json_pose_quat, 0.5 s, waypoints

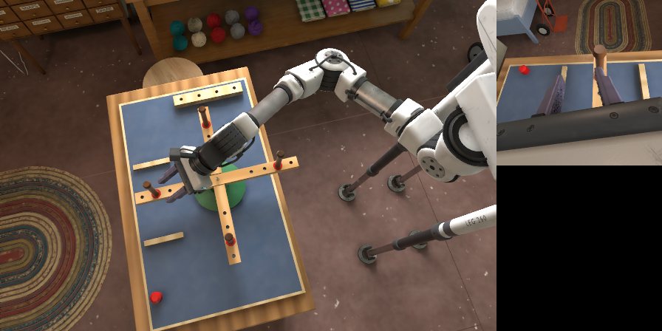R 908 -95 189, 79 18 -59, 22 -97 0, 46. Base. Camera 756 177 1062, -7 -31 -95, -97 22 0
{"arm": {"position": [0.908, -0.095, 0.189], "rotation": [0.052, -0.886, -0.100, -0.451], "gripper": 0.046}, "base": [0.000, 0.000, 0.000]}

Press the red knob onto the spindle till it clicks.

{"arm": {"position": [0.944, 0.044, 0.195], "rotation": [-0.034, -0.895, 0.081, -0.437]}}
